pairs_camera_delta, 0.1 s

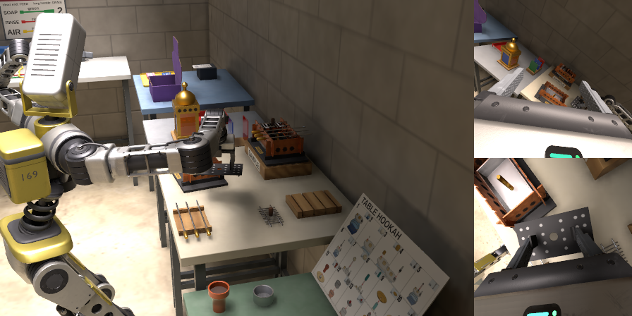R -60 17 1744, 4 67 75, 100 1 -6, 80. L -535 -350 1777, 81 -1 58, 58 4 -81, 110. Base. Camera 1705, -1 -91 -41

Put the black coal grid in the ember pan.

R: position x=-29 y=-22 z=+11 rotation rx=+0.1 ry=+8.5 rz=+4.4 grip=-10 | L: position x=+0 y=+0 z=+0
